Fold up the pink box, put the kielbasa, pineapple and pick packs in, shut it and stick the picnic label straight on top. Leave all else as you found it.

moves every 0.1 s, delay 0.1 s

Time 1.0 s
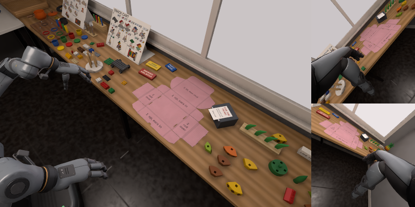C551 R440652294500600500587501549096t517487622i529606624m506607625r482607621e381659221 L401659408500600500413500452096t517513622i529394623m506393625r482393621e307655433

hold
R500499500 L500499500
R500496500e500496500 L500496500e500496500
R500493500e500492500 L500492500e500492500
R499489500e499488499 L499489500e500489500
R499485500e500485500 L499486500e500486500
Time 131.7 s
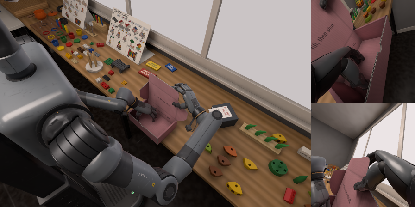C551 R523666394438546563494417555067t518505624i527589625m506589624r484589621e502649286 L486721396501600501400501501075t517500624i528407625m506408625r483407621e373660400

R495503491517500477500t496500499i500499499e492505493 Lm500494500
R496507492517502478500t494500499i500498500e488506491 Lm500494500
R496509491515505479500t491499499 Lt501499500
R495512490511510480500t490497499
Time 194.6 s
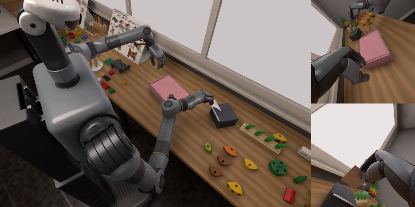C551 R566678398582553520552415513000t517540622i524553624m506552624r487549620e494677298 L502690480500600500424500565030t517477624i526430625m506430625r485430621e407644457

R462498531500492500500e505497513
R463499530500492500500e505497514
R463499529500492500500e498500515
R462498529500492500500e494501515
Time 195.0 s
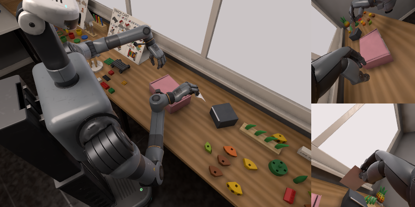C551 R551677411580553529550415518000t517540622i524553624m506552624r487549620e494677304 L502690481500600500424500565030t517477624i526430625m506430625r485430621e407644457

R461497529500491500500
R461498529500490500500
R462498529500490501500
R464501529500491501500
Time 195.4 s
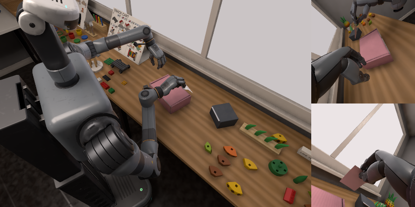C551 R532676426575553540546415525000t517540622i524553624m506552624r487549620e491677311 L502690480500600500424500565030t517477624i526430625m506430625r485430621e407644457

R469511529500494500500
R475521527500497500500e496493525
R485515517t500508497e501494517
R496505505e501498505
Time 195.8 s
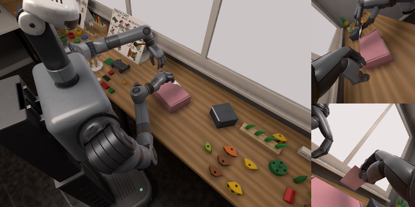C551 R518681439571553547544415529000t517540622i524553624m506552624r487549620e488675321 L502689480500600500424500565030t517477624i526430625m506430625r485430621e407644457

hold
hold
hold
hold
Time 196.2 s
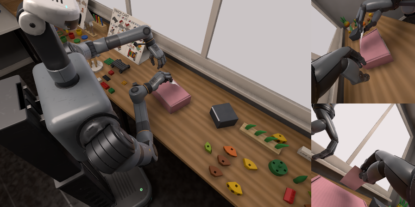C551 R517682440571553547544415529000t517540622i524553624m506552624r487549620e488675322 L502690480500600500424500565030t517477624i526430625m506430625r485430621e407644457

R502507498500499500500
R503513496500498500500
R501513495
R498512496
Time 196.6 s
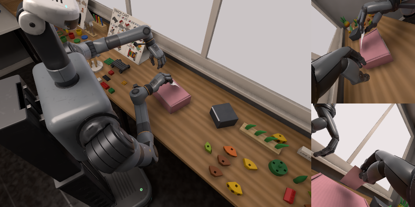C551 R518684440570553547544415530000t517540622i524553624m506552624r487549620e489675321 L502690481500600500424500565030t517477624i526430625m506430625r485430621e407644457

R494515496
R491517495 L501500498
R492515495 L509501487501502501500
R495512496 L518502475502505503500
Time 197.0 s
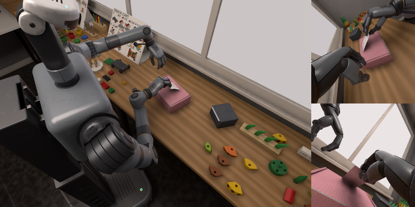C551 R516691438570553548544415530000t517540622i524553624m506552624r487549620e488676320 L502690480500600500424500565030t517477624i526430625m506430625r485430621e407644457

R496511496 L523503469503506503500
R497511497 L524504469503505502500
R496512498 L523504469502505502500
R496513498 L522504470502506502500
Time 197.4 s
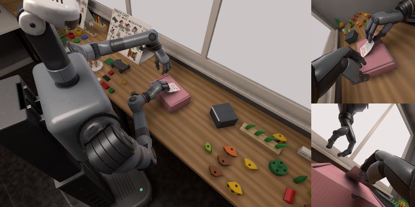C551 R514697436570553548544415530000t517540622i524553624m506552624r487549620e487676319 L511691468497600504429494570030t517477624i526430625m506430625r485430621e413646456

R498509499 L521507470502505503500
L521509470503505503500
L520514473503505502500
L517519477502505502500
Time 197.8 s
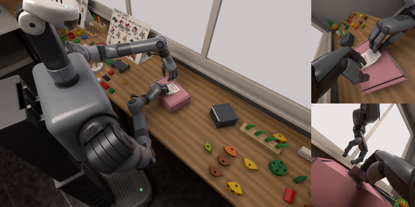C551 R513701435570553548544415530000t517540622i524553624m506552624r487549620e486676320 L519693457493599508434490575030t517477624i526430625m506430625r485430621e423648454

L510518487501503501500
L503514496
L499511500
L499509501
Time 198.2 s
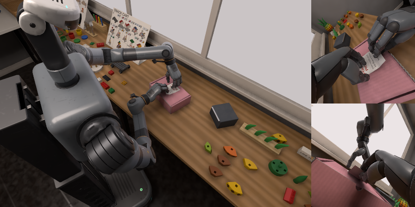C551 R513700435570553548544415530000t517540622i524553624m506552624r487549620e486676320 L525701449491599511439486578030t517477624i526430625m506430625r485430621e428651451

L502509504
L505508506
L504507505i500497501
L502507504501500501500i500496501m500497501
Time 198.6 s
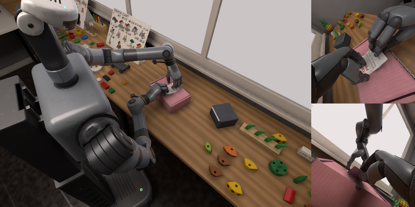C551 R513700435570553548544415530000t517540622i524552624m506553624r487549620e486676320 L526702449492599510439487578028t517477624i525433624m506432624r485430621e430651451

Li500495501
Li501494501
Li501493501m500496501
hold
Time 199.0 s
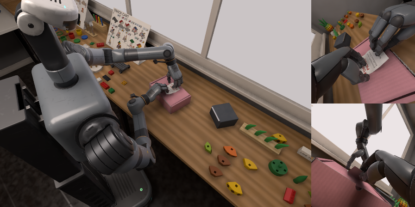C551 R513700435570553548544415530000t516540622i524552624m506553624r487549620e486676320 L526702450492599510439487578028t517477624i525433624m506432624r485430621e431651451

R500500500t501506499i500495498 Lm500496502
R500499500t500502499i500498499m500499499 Li501492502m500496502
R501498501t500499500i500501500m500501500 L500508503
R502497501i500502500m500502500r500502500 Lm500495502
